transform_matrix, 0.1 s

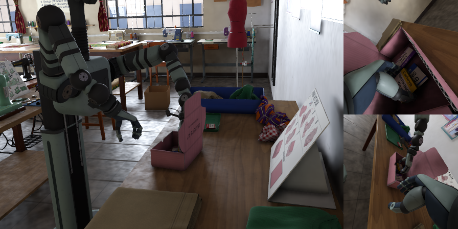R 387 -250 144, 0 -1 -100, 58 82 -1, 40, tips 13 13 105, 18 65 105, 3 65 105, -11 66 102. L 518 -30 26, 1 0 -100, -25 97 0, 60, tips 13 -1 105, 18 -73 105, 3 -74 105, -11 -75 102. Base. Camera 965 -1262 577, -35 89 -29, 93 36 -4
right matrix: -0.816 0.578 0.000 0.387 0.578 0.816 -0.009 -0.250 -0.005 -0.007 -1.000 0.144; gripper: 0.040; thumb: 0.013 0.013 0.105; index: 0.018 0.065 0.105; middle: 0.003 0.065 0.105; ring: -0.011 0.066 0.102
left matrix: -0.969 -0.247 0.005 0.518 -0.247 0.969 -0.002 -0.030 -0.005 -0.003 -1.000 0.026; gripper: 0.060; thumb: 0.013 -0.001 0.105; index: 0.018 -0.073 0.105; middle: 0.003 -0.074 0.105; ring: -0.011 -0.075 0.102
base: 0.000 0.000 0.000

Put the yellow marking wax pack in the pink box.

right matrix: -0.816 0.578 0.000 0.387 0.578 0.816 -0.011 -0.250 -0.006 -0.009 -1.000 0.144; middle: 0.003 0.066 0.105; ring: -0.011 0.067 0.102
left matrix: -0.969 -0.247 0.004 0.518 -0.247 0.969 0.000 -0.029 -0.004 -0.001 -1.000 0.027; gripper: 0.047; thumb: 0.013 -0.002 0.105; ring: -0.011 -0.074 0.102
